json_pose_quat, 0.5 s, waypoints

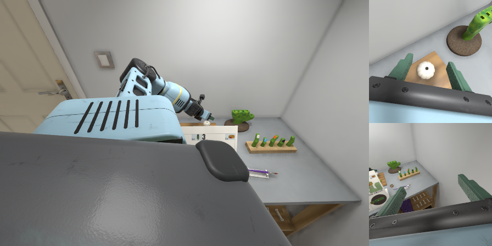R 435 -140 506, 70 64 -31, 71 -66 23, 110. L 432 739 103, 66 39 -64, 50 -87 -1, 71. Head 75 38. Camera 105 84 606, 20 76 -62, 97 -26 0
{"right": {"position": [0.435, -0.140, 0.506], "rotation": [0.144, -0.713, -0.386, -0.568], "gripper": 0.110}, "left": {"position": [0.432, 0.739, 0.103], "rotation": [0.114, -0.875, -0.232, -0.409], "gripper": 0.071}, "head": [1.310, 0.663]}

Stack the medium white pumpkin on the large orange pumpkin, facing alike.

{"left": {"position": [0.435, 0.739, 0.098], "rotation": [0.111, -0.876, -0.222, -0.414]}, "head": [1.309, 0.663]}
